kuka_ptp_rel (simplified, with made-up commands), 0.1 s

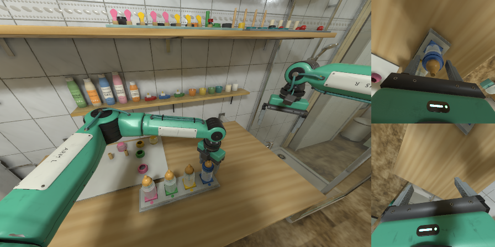R joints 131 54 -122 96 -67 91 -116, 581 -364 1168, 0 0 -100, 47 88 0, 110. L joints 93 6 -96 93 93 -84 -140, 515 -93 982, 0 1 -100, -72 -69 0, 68. Torso joints 650. Base. Camera 145 0 1460, 83 2 -55, 3 -100 0

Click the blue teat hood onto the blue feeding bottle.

R: PTP_REL {A1 -0.17, A2 0.11, A3 -0.10, A4 0.25, A5 -0.18, A6 -0.29, A7 0.11}
L: PTP_REL {A1 0.40, A2 -0.03, A3 -0.16, A4 0.05, A5 0.38, A6 0.14, A7 0.02}
SET_torso({t1 3.1})
